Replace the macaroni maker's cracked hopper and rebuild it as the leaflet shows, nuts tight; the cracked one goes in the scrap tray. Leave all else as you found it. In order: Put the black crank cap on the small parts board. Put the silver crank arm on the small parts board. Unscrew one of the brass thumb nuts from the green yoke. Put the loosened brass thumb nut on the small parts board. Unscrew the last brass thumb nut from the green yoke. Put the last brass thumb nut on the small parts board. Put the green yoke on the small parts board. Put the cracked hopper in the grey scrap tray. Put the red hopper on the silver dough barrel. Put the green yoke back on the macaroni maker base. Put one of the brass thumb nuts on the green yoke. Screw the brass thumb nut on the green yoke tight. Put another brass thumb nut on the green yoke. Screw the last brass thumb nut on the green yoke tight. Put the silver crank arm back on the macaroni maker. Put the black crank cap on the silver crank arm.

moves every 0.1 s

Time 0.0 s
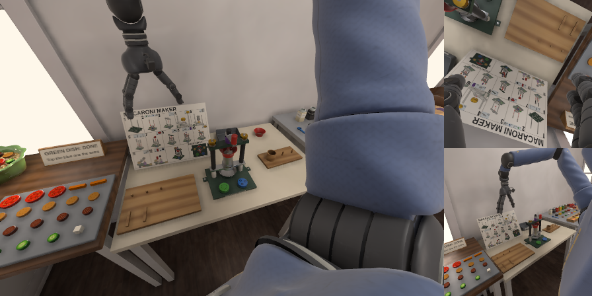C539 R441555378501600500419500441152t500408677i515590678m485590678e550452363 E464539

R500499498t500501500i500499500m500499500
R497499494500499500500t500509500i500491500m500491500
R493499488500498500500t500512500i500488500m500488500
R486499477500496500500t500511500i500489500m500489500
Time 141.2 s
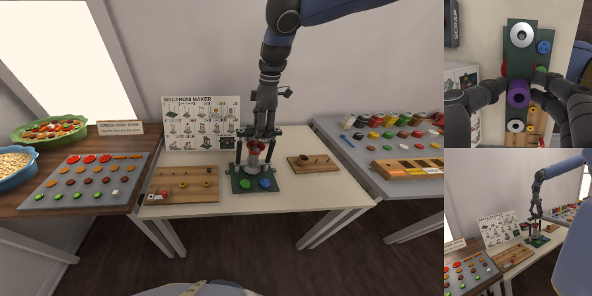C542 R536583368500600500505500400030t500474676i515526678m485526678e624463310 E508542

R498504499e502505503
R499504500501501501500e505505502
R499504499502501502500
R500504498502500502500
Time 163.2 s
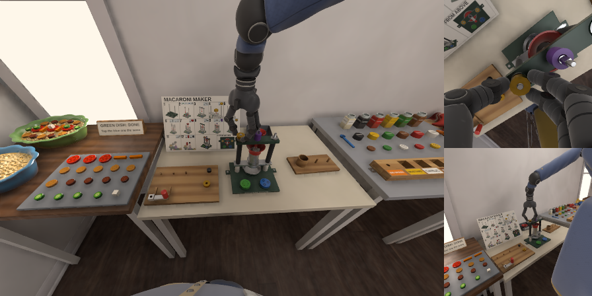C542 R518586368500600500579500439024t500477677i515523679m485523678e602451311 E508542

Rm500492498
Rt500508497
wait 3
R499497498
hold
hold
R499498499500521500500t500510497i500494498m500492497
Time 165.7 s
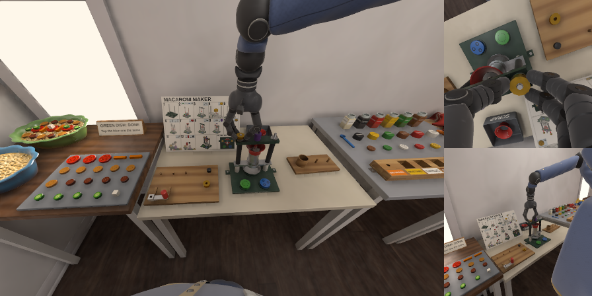C542 R519586367500600500411500545021t500478677i515521678m485521678e614468321 E508542

R498498499500548501500e506510505
R498498499499548500500
R498498499500537500500t500506498i500497499m500495499
R498497499500518500500t500499500i500499500m500499500
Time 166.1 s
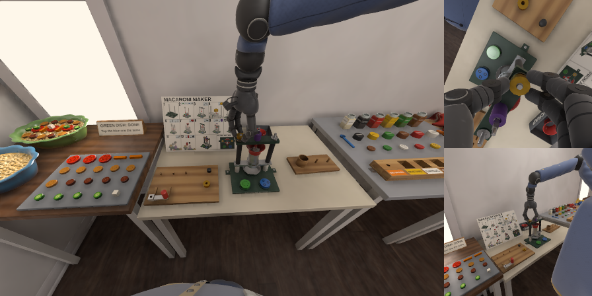C542 R519586366500600500451500587022t500477677i515522678m485522678e616472324 E508542

R499495499500494500500t500498500i500502500m500502500e501497497
R499495500500471500500t500497500i500503500m500503500e499492494
R499495500501457500500t500497500i500504500m500504500e498491493
R500497500501452500500t500497500m500504500e498492494
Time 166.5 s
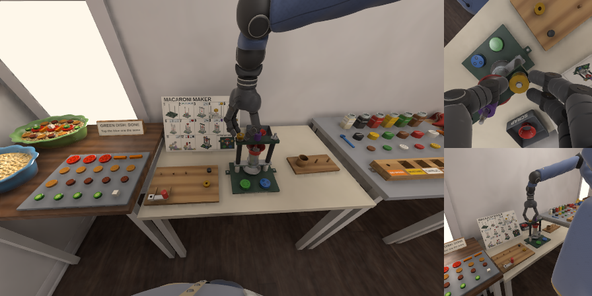C542 R519584367500600500418500558029t500474677i515525678m485525679e615469322 E508542

R500498500500452500500i500502500
R499499500500452499500e496493496
R499499500501452499500
R498499500501452500500e495491495
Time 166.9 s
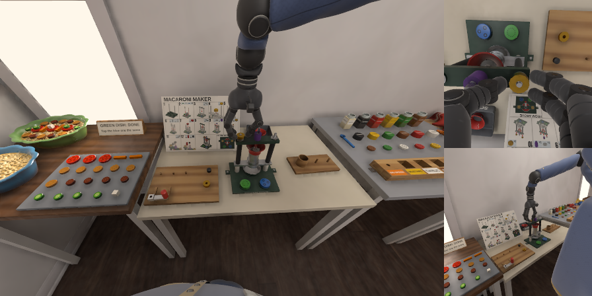C542 R519584367500600500401500490032t500472677i515526678m485527679e613466319 E508542

R499499500500452500500
R498498500500451499500e494491495
R499499500500450499500
R498499500501450500500e494491494
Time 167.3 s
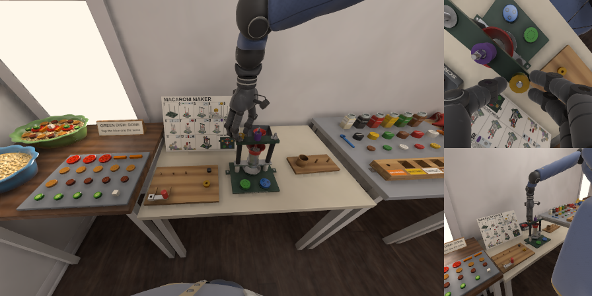C542 R519584367500600500433500426032t500472677i515526678m485527679e610462317 E508542

R498498500501450500500
R498498499500450500500e493490494
R498499499500450500500
R498500499501450500500
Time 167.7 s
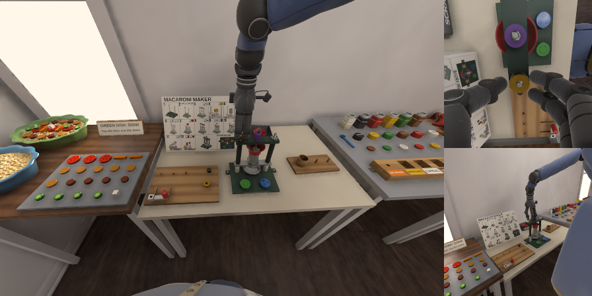C542 R518585368500600500501500400032t500472677i515526678m485527679e607457314 E508542

R498501499501450500500e492491494
R498501499501450499500t500506499i500495500m500494499
R497501498501450499500
R498502498500454500500t500506500m500494500e493493496
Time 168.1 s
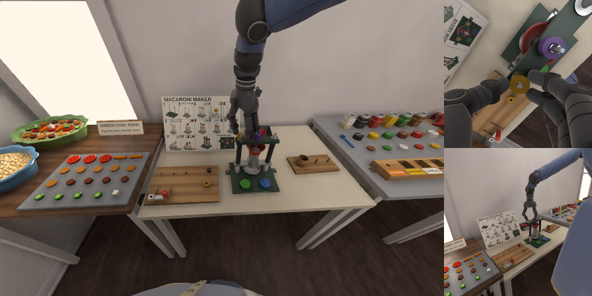C542 R518586367500600500568500426024t500476676i515524678m485522678e603453312 E508542

R499500499500471500500t500504500i500501500m500495500
R499499499500493500500t500503499i500497499m500498499
R499499499500519500500t500507497i500495498m500495498
R500499500500539500500t500505498m500497498
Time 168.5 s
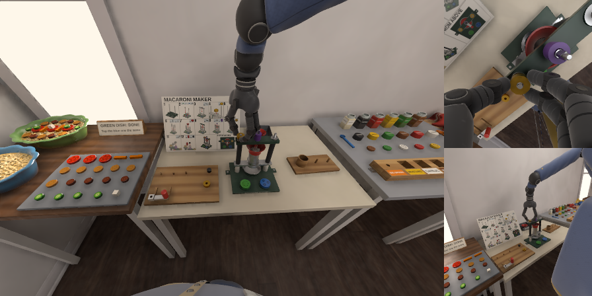C542 R518586368500600500566500425021t500478676i515522678m485521678e603452311 E508542

R500499500500548500500t500506498m500496499e510512508
R500499499500550500500t500507497m500495498
R500499499500550500500t500508497i500494499m500494498e509512508
R500499499500550500500t500510496i500493498m500494498
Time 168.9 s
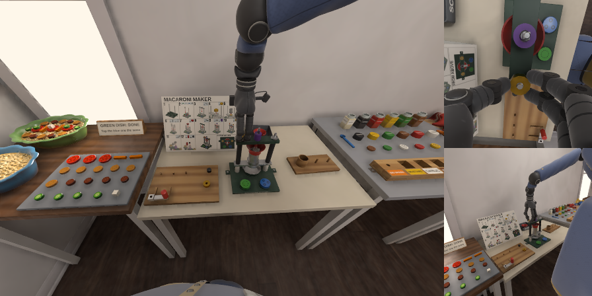C542 R518586368500600500498500400020t500478676i515522678m485520677e607457314 E508542

R500499499500550500500m500494498e509512507
R500498499500550500500t500511496i500492498m500493498
R500498498500550500500m500492498e508511507
R500499498499550500500e508511507
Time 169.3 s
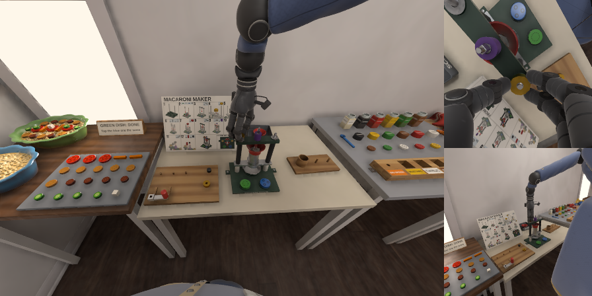C542 R519586367500600500431500428019t500479676i515521678m485520678e610461317 E508542

R499499498500550500500
R499499498500550500500e508511506
R499499498500549501500
R499499498500549500500e507510506
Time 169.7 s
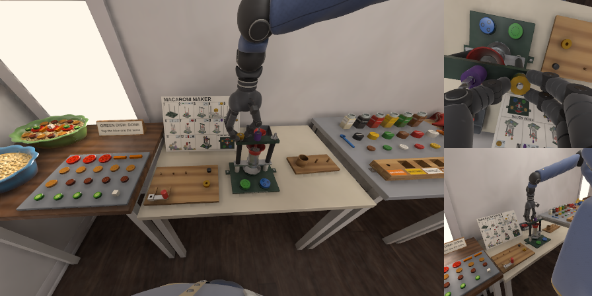C542 R519586367500600500400500493019t500479676i515521678m485520678e613466319 E508542

R498499498499548500500
R498499498499548500500e505510506
R498499498500548500500
R498499498500548500500e504510506
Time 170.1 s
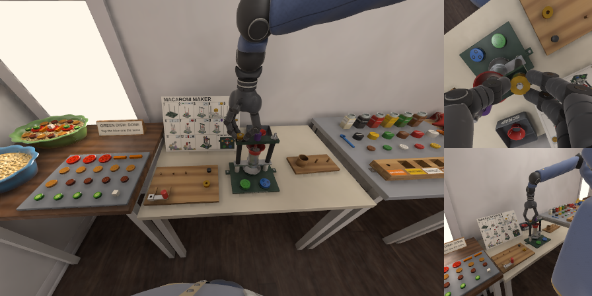C542 R519586367500600500420500560019t500479676i515521678m485520678e615469322 E508542

R498499498500548500500
R498498498500537500500t500505498i500496499m500496499
R498497499500518500500t500499500i500499500m500499500
R498496499500494500500t500498500i500501500m500501500e500497498
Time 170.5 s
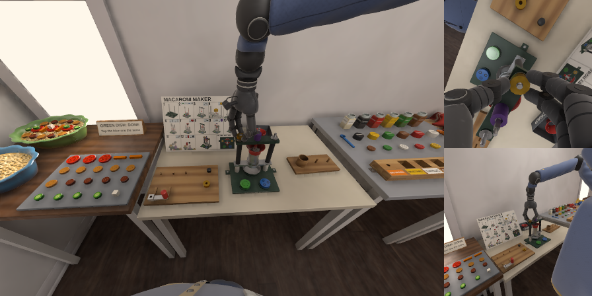C542 R519586366500600500451500587021t500477676i515521678m485520678e616473324 E508542

R499495499500471500500t500498500i500503500m500503500e498492494
R499495499500457500500t500497500i500504500m500504500e498491493
R499497500500453500500t500497500i500504500m500504500e498492495
R499498500500452500500
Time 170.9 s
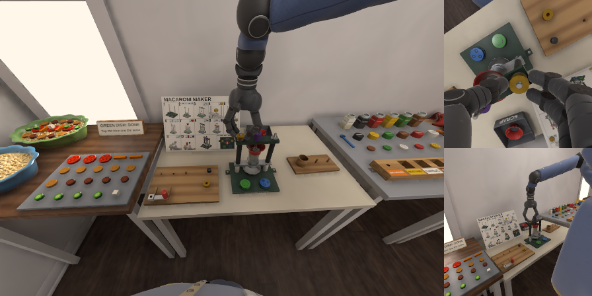C542 R519585367500600500409500542029t500474676i515525678m485525678e615469321 E508542

R500499501501452499500m500502500
R499499501501452499500t500499500i500501500e496492494
R498498500500452500500t500499500m500501500
R499498499500451500500e496491494
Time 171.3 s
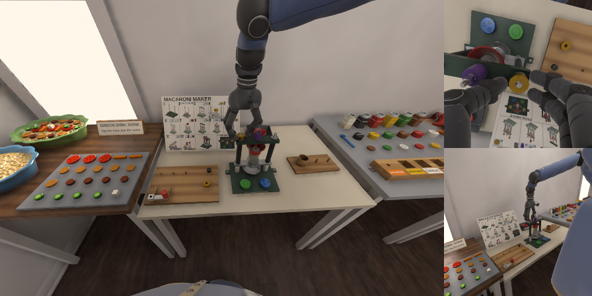C542 R519584367500600499404500472031t500473676i515526678m485526678e613465319 E508542

R499499500501450500500
R498499500501450500500e494491495
R498499500500451499500
R498498500501450499500e493490494
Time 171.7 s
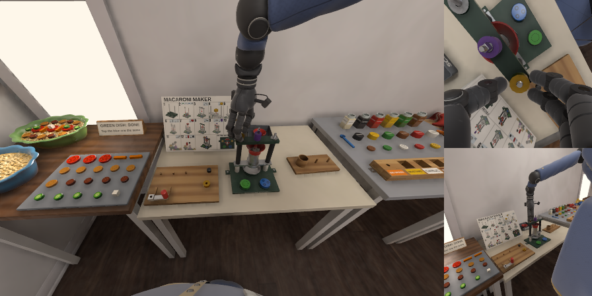C542 R519585368500600500447500415032t500472676i515526678m485526678e610460316 E508542

R498499499501450500500
R498499499500450500500e494491494
R498500499500450500500
R497500499501450500500e492491495
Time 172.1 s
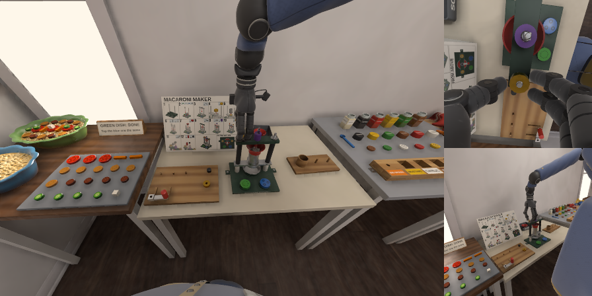C542 R518585368500600500519500402032t500472676i515526678m485526678e607456314 E508542

R498501499501450500500t500505500i500495500m500495500
R498501499501450499500e491491494
R499502498500454499500i500495500m500495500
R498500498500471500500t500504500i500495500m500499500
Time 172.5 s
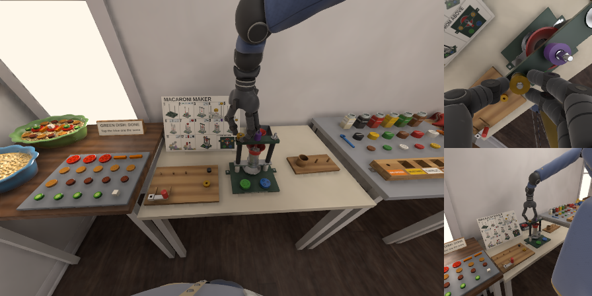C542 R518586367500600500577500436024t500476677i515523678m485522678e602452311 E508542

Rt500503499i500497499m500497499
Rt500508497i500493497m500494497
R499499500500500500500t500509496i500492497m500492497
Rt500507497i500494498m500494498
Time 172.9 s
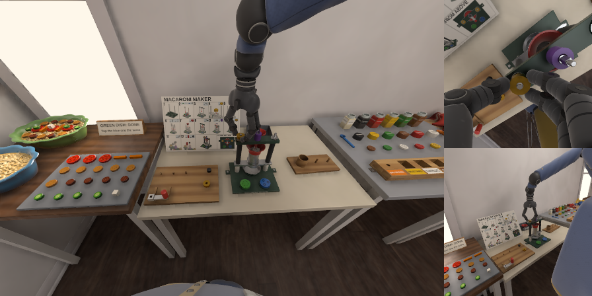C542 R518586367500600500579500439022t500477676i515522678m485522678e603452311 E508542

Rt500508497i500493498m500493498
R499499499500504500500t500510497i500492498m500492498
R499499500500521500500t500511496i500491497m500491497e503504503
R500499500500539500500
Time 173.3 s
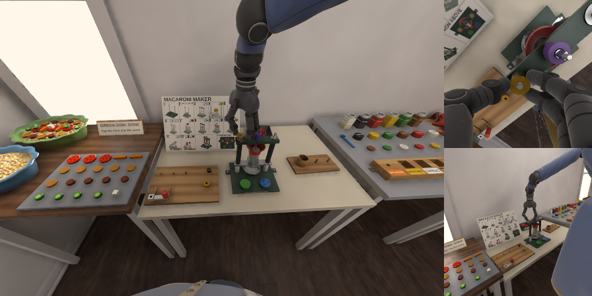C542 R518586368500600500565500424021t500478676i515521678m485521678e603452311 E508542

R500499500500548500500e509511508
R500499500500550500500
R500499499500550500500e509512508
R500499499500550500500
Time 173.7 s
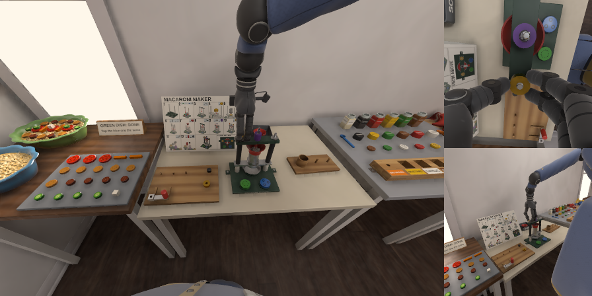C542 R518586368500600500497500400021t500478676i515521678m485521678e607457314 E508542

R500499499500550500500e508512508
R500498499499550500500
R500499498500550500500e508511507
R500499498500550500500
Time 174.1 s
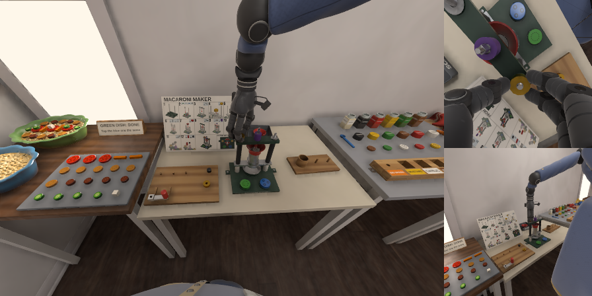C542 R519586367500600500430500428021t500478676i515521678m485521678e610462317 E508542

R499498498500550500500e507510506
R499499498499550500500
R499499498500549500500e506511506
R499498498500548500500
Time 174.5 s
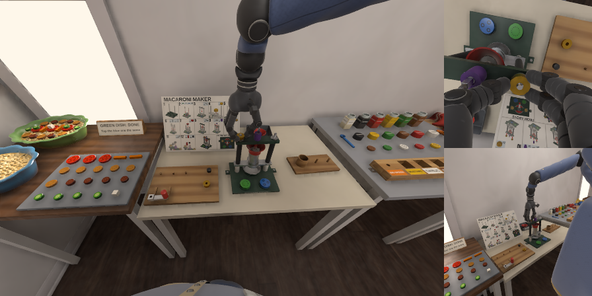C542 R519586367500600500400500493020t500478676i515520678m485521678e613466320 E508542

R498498498500548500500e506510506
R498499498499548501500
R498499498500548500500e505509505
R498499498500548500500
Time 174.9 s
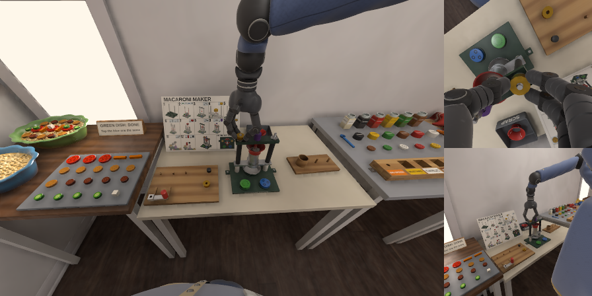C542 R519586367500600500420500560020t500478676i515520678m485521678e615470322 E508542

R498498498500548500500e504509506
R498498499500537501500t500505498i500497499m500496499
R498497499500518500500t500499500i500501500m500499500
R499496499500494500500t500499500i500502500m500502500
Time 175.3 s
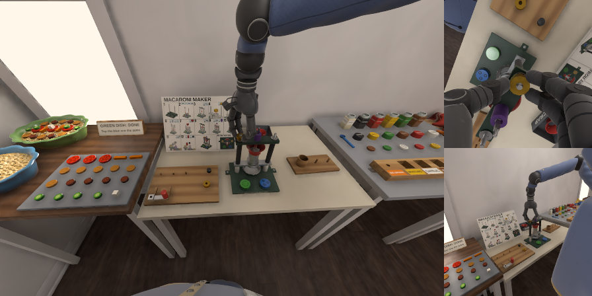C542 R518586366500600500451500587022t500477676i515521678m485522678e616473324 E508542

R499495500500471500500t500497500i500503500m500503500e499494495
R500495500500457500500t500497500i500503500m500503500e498490492
R500496500500452499500e497491494
R499498500500452499500e497493496
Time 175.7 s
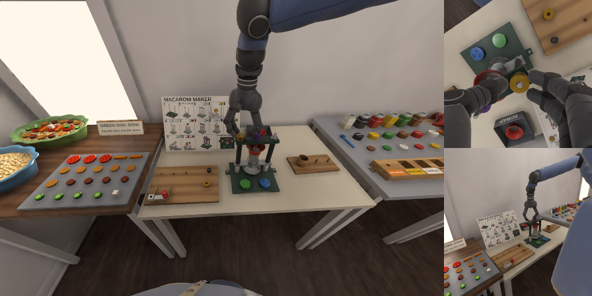C542 R519585367500600500409500542028t500474676i515524678m485525678e615469321 E508542

R499499500500452500500i500502500m500501500
R499499500501452500500t500499500i500502500m500502500e497492495
R499499500501452500500i500502500
R498499500500451499500e494491495
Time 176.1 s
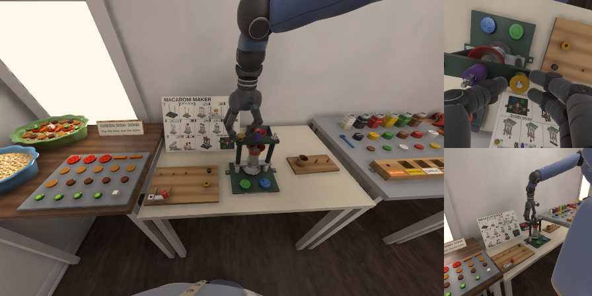C542 R519585367500600500404500472031t500473676i515526678m485526678e613465319 E508542

R498499500500451499500i500501500
R498498500501450500500e495490493
R498499500501450500500t500499500
R498498500500450500500e494491494
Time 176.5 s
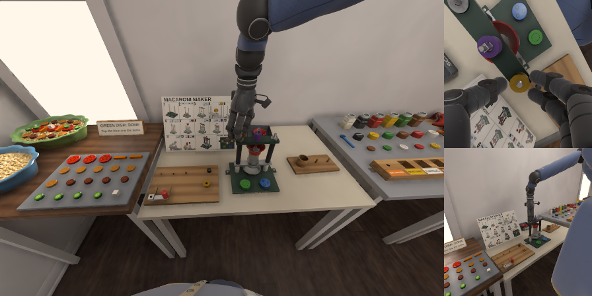C542 R519585368500600500448500415032t500472676i515526678m485527678e610460316 E508542

R498499499500450500500
R498499499501450500500e493491494
R498500499501450499500
R498500499501451499500
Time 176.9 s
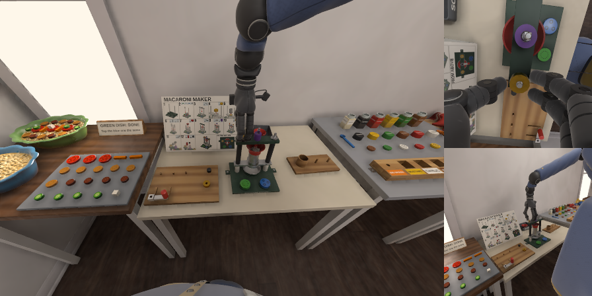C542 R518585368500600500519500402032t500472676i515527678m485527678e606456314 E508542

R498501499500451500500t500504500i500495500m500495500e493492495
R498501499500450500500
R498501498501453500500m500495500
R498501498501471500500t500504501i500495500m500501500e496496497
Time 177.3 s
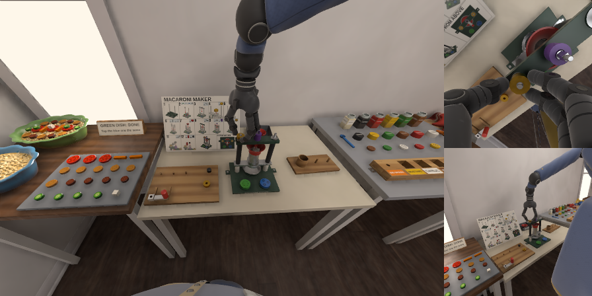C542 R518586367500600500577500436025t500475676i515523678m485522678e603452312 E508542

R499500499500493500500i500499500m500501500
R499499500500519500500t500499500m500499500
R499499500500539500500t500503498i500496498m500495499e509511508
R500499500500548500500t500508496i500492497m500492497
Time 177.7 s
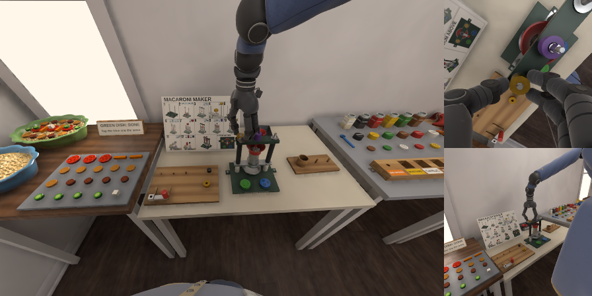C542 R518586368500600500551500414023t500477676i515522678m485522678e604453312 E508542

R500499499500550500500t500511496i500491497m500490497e510512508
R500499499500550500500
R499499499500550500500e508511507
R500499499499550501500t500509497
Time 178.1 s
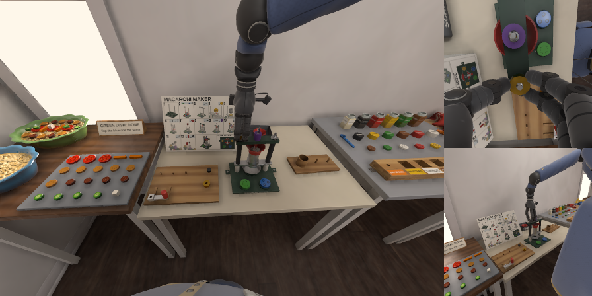C542 R518586368500600500479500402019t500478675i515520677m485520677e608458315 E508542

R500499499499550500500e509511507
R499499499500550500500
R499499498500550500500e507510507
R499499498500550500500
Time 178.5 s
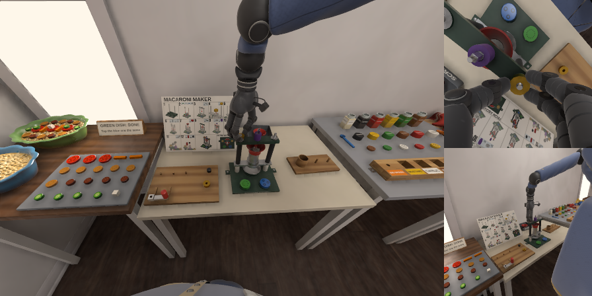C542 R519586367500600500419500442019t500478675i515520677m485520678e611463318 E508542

R499499498500550500500e507512507
R499499498499549500500
R499499498499549500500e506511506
R498499498500548500500
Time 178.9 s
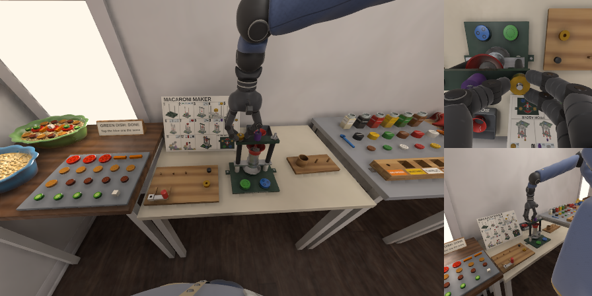C542 R519586367500600500401500511019t500478675i515520677m485520677e613467320 E508542

R498499498500548500500e506510505
R498499498500548501500
R498499498500548500500e506510506
R498499498500548500500
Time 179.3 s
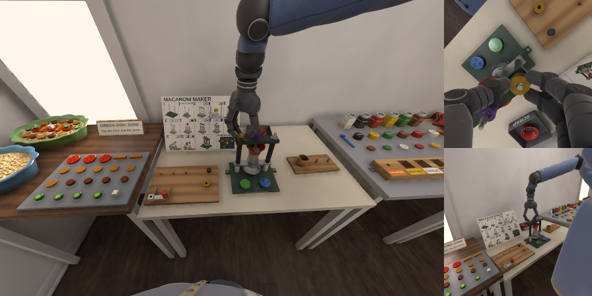C542 R519586366500600500432500573019t500478675i515520677m485520677e615471323 E508542

R498498499500537500500t500505499i500497499m500496499e503507504
R498497499500518500500t500499500i500499500m500499500
R499496499500494500500t500498500i500502500m500502500
R499496500500471500500t500497500i500503500m500503500e501495496
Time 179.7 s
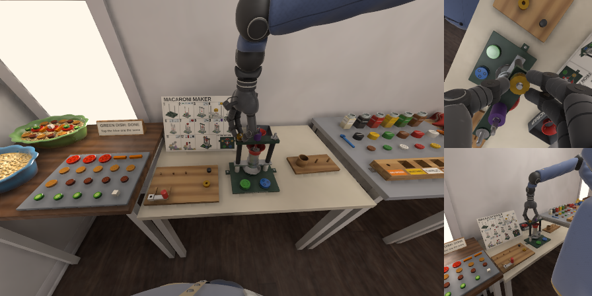C542 R519586366500600500442500582023t500476676i515522678m485522678e616472323 E508542

R499495500500457500500t500497500i500503500m500503500e499492494
R499496499500452500500e498491494
R499498499500452500500e498492495
R500499500501452499500i500502500m500502500
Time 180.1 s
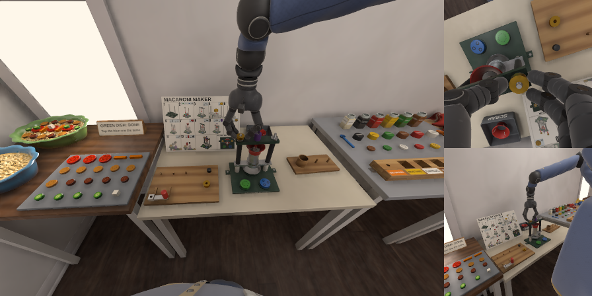C542 R519585367500600500403500525028t500474676i515524678m485524678e614468321 E508542

R499499501501452499500t500499500i500503500m500503500e496493496
R498499500500452500500
R499499500500452500500t500499500e496492495
R499499500501451500500
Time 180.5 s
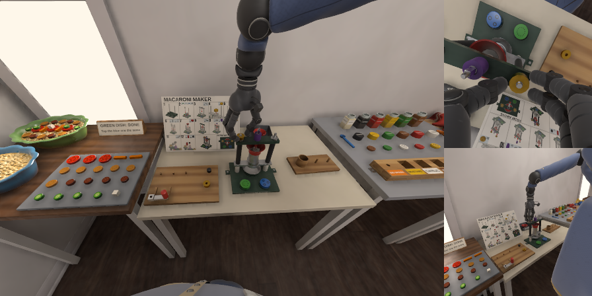C542 R519585367500600500410500455031t500473676i515526678m485527678e612464319 E508542

R498498500501450500500e494490494
R498499500500450499500
R498498500500450499500e493491494
R498499499501450500500
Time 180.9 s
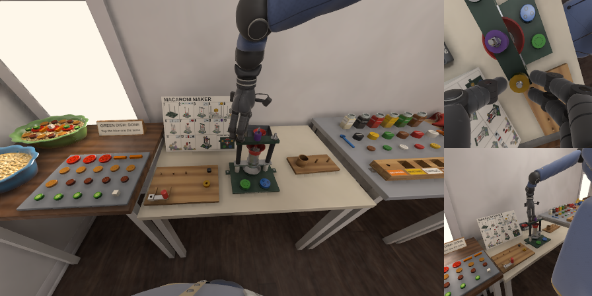C542 R518585368500600500464500407032t500473676i515526678m485527678e609459316 E508542

R498499499501450500500e494491494
R498500499500450500500
R497500499500450500500e492491495
R498502499501450500500t500504500i500496500m500495500
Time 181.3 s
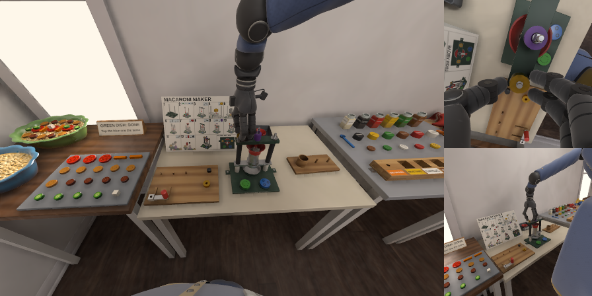C542 R518586368500600500537500407032t500473676i515526678m485527678e606455313 E508542

R498501499501450500500e492491494
R499501498501454499500i500496500m500495500
R498500499500471500500t500504501i500496501m500495500
R499499499500489500500t500499501i500496501m500501500
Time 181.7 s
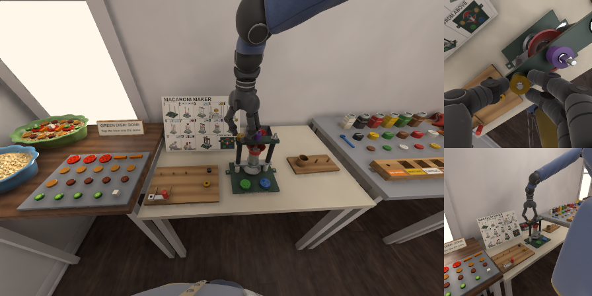C542 R518586368500600500579500439024t500476677i515523679m485522678e603452311 E508542

Rt500501499i500498499m500498499
Rt500505497i500495497m500495498
Rt500511495i500493496m500491497
Rt500510497i500494498m500493498
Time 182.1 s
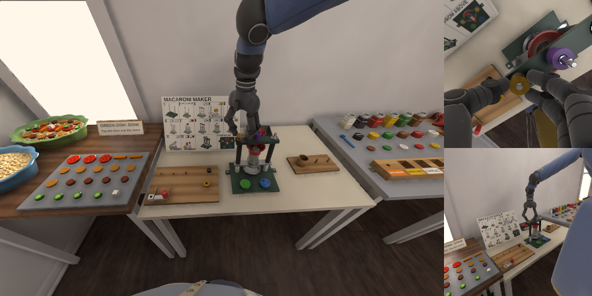C542 R518586367500600500580500439022t500477676i515522677m485521678e602452311 E508542

R499499499500512500500i500494498m500493498
R499499500500531500500i500493498e506507505
R500499500500545500500m500492498
R500499499500550500500t500510497i500492498
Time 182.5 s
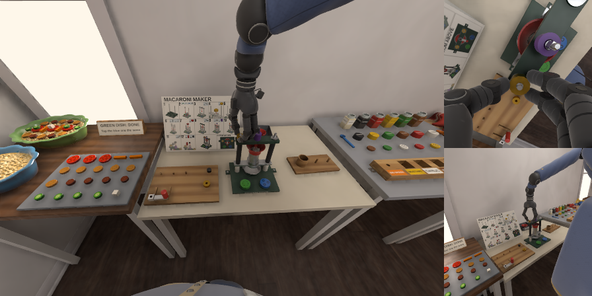C542 R518586368500600500542500409022t500477676i515522677m485521678e605454313 E508542

R500499499500550500500m500491498e509512508
R500499499500550500500
R499499499500550500500e508511508
R500499499499550500500
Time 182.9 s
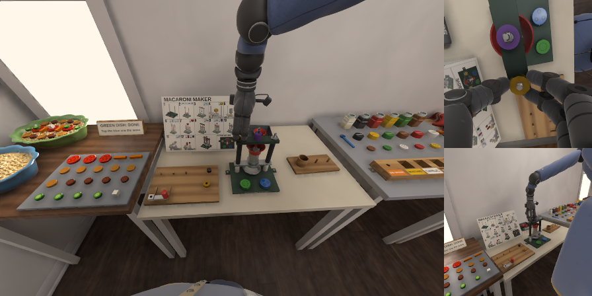C542 R519587368500600500470500405022t500477676i515521678m485521678e608459316 E508542

R500499499499550500500e507512507
R500499499500550500500
R499499498500550500500e507511506
R499499498500550500500
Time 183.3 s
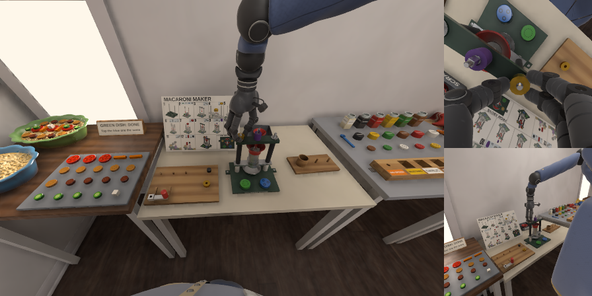C542 R519586367500600500413500450021t500477676i515522678m485521678e611463318 E508542

R499499498500549500500e506511507
R499499498500549500500
R499499498499548500500e506510506
R499499498499548500500
